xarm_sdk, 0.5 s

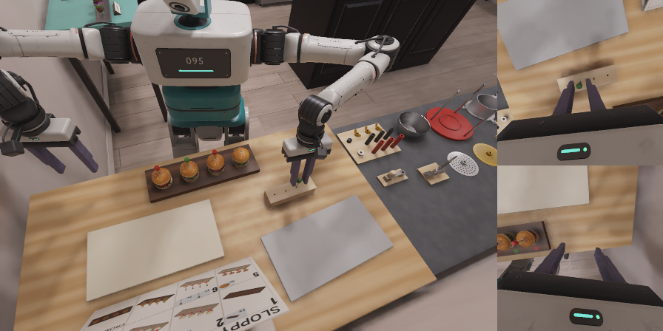R 400 -320 168, 0 0 -100, 0 -100 0, 74. L 414 310 79, 20 4 -98, 19 -98 0, 29. Base. Camera 774 89 736, -54 8 -84, 7 100 5
right.set_servo_cartesian([400.0, -320.0, 168.0, 179.8, 0.1, 0.1])
right.set_gripper_position(494)
left.set_servo_cartesian([414.2, 309.9, 78.7, -180.0, -11.6, 11.1])
left.set_gripper_position(194)
base.move(0.0, 0.0, 0.0)

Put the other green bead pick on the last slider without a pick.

left.set_servo_cartesian([414.2, 309.9, 77.1, -180.0, -11.7, 11.1])
left.set_gripper_position(67)
